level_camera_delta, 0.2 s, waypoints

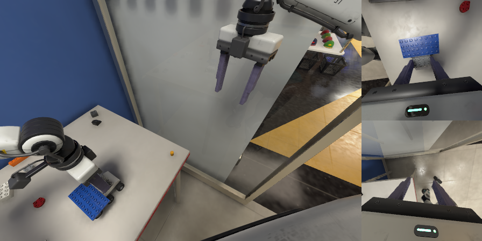R 153 258 354, 0 100 0, 71 0 -71, 76. L -275 487 169, 0 100 0, -86 0 52, 57. Base. Head -15 47. Camera 566, 0 73 68, 100 0 0

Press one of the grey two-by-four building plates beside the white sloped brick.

R500500500 L499502499500500500490 B500500500 E501500
